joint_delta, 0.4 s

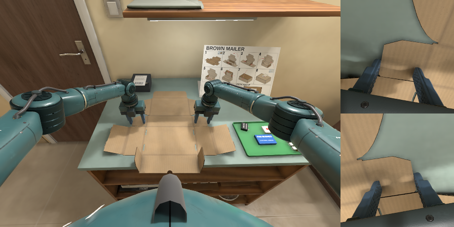R joints 71 16 -89 42 84 -71 27, 604 -166 15, 1 6 -100, 0 -100 -6, 56. L joints 77 16 -104 44 97 -67 27, 601 168 17, 1 -7 -100, 0 -100 7, 57. Torso joints 452. Base. Head 0 45. Camera 111 0 562, 71 0 -71, 0 -100 0

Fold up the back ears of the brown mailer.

R510505505523502487516499 L516503502522497487519499 B500500500 E499500
